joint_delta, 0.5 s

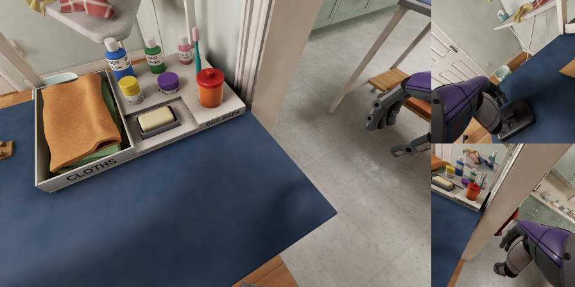R joints 113 87 -61 144 81 -71 39, 405 -228 122, 0 0 -100, 94 35 0, 34, tips 15 22 124, 21 71 126, 4 71 125, -12 72 122. L joints -8 50 90 83 68 -85 -23, 189 723 52, 0 0 -100, -86 -51 0, 36, tips 15 -22 124, 24 -72 126, 7 -72 125, -10 -40 66. Torso joints 266. Base. Head 8 56. Camera 198 10 355, 55 8 -83, 14 -99 0

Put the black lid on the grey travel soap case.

Rt500499500i500500500m500500500r500500500 L508489483499497516493499t500500500i500500500m500500499r500500500 B500500500 E500499
